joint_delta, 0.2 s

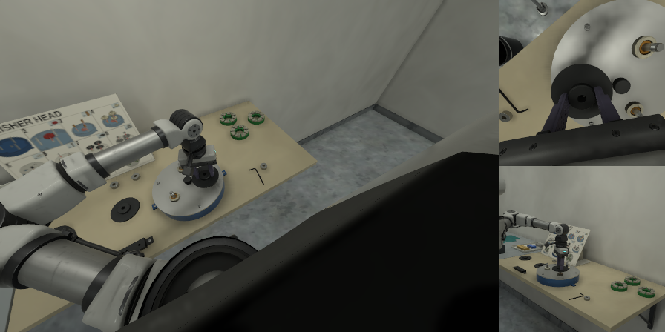R joints -55 98 90 126 83 85 126, 625 -55 107, 0 0 -100, 29 96 0, 42. Torso joints 624. Base. Camera 236 -35 608, 54 -29 -79, -47 -88 0

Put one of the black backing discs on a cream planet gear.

R502490521502522488497490 B500500500
